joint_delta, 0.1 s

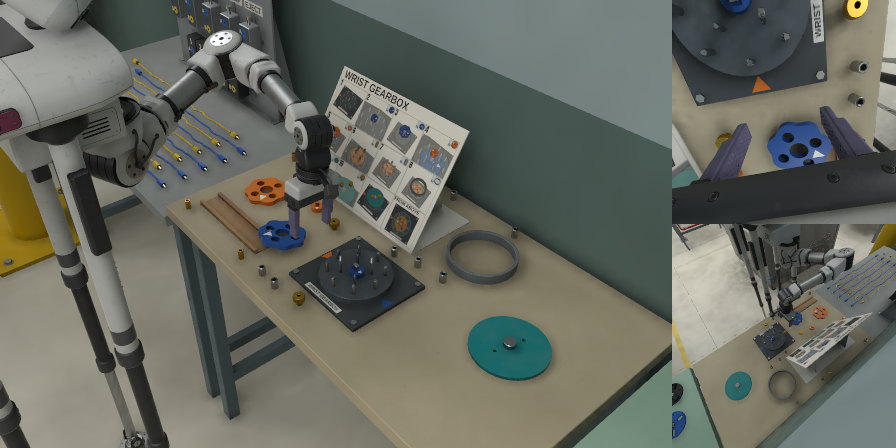R joints -22 105 89 122 72 82 -11, 533 -261 92, -8 0 -100, -100 -5 8, 78. Torso joints 627. Base. Camera -139 -1209 998, 49 62 -62, 78 -63 -2

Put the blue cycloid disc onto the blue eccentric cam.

R414486508562504496512532 B500500500
